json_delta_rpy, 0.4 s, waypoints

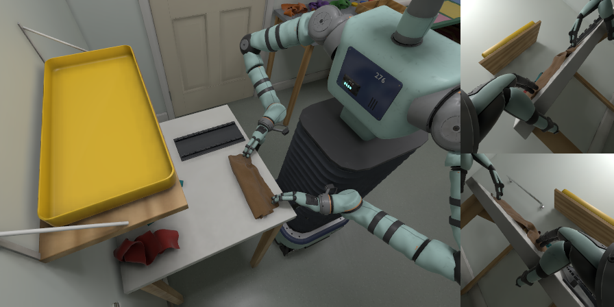R 368 -111 -11, 55 32 -77, 67 38 64, 75, tips 13 -5 105, 18 83 106, 4 83 105. L 363 119 -12, 56 -31 -77, -67 38 -64, 76, tips 13 5 105, 18 -83 106, 3 -83 105. Base. Camera 676 337 709, -26 -53 -80, -91 40 3

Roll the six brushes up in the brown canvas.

{"right": {"position": {"x": -0.3, "y": 0.1, "z": -3.4}, "thumb": {"thumb_x": 0.1, "thumb_y": 0.0, "thumb_z": 0.0}, "index": {"index_x": 0.0, "index_y": -0.3, "index_z": -0.1}, "middle": {"middle_x": 0.0, "middle_y": 0.1, "middle_z": 0.0}}, "left": {"position": {"x": -0.2, "y": 0.0, "z": -0.4}, "grip": 0.93, "index": {"index_x": -0.1, "index_y": 0.5, "index_z": 0.0}, "middle": {"middle_x": 0.0, "middle_y": -0.1, "middle_z": 0.0}}, "base": {"forward": -0.1, "left": 0.0, "turn_left": 0.0}}
